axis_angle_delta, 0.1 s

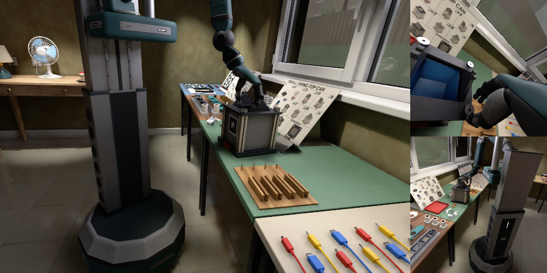R 482 260 924, 0 -8 -100, 81 58 -5, 33, tips 15 23 125, 23 71 126, 6 71 125. Base. Camera 959 -397 1095, -68 64 -36, 67 74 5

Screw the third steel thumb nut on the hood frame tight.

position: -0.1 -0.1 -0.9; rotation: -0.33 -0.52 0.79 16.5; gripper: 3.3; thumb: 0.0 0.0 0.0; index: 0.0 0.0 0.0; middle: 0.0 0.0 0.0
base: 0.0 0.0 0.0
